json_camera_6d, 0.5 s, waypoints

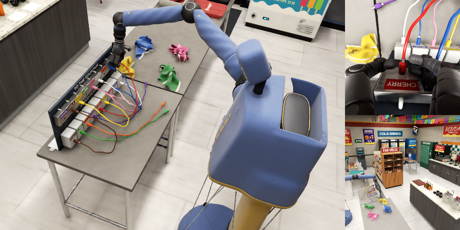R -367 -351 2177, -15 68 72, -34 65 -68, 25, tips 0 -24 159, 15 22 160, -15 25 160. Base. Camera 1547, 8 -70 -71
{"arm": {"position": [-0.367, -0.351, 2.177], "rotation": [0.928, 0.348, -0.134, -0.341, 0.649, -0.680], "gripper": 0.025, "thumb": [0.000, -0.024, 0.159], "index": [0.015, 0.022, 0.160], "middle": [-0.015, 0.025, 0.160]}, "base": [0.000, 0.000, 0.000]}

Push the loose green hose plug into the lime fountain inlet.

{"arm": {"position": [-0.350, -0.364, 2.154], "rotation": [0.930, 0.325, -0.170, -0.350, 0.646, -0.679], "gripper": 0.025, "thumb": [0.000, -0.024, 0.159], "index": [0.015, 0.023, 0.161], "middle": [-0.015, 0.023, 0.160]}, "base": [0.000, 0.000, 0.000]}
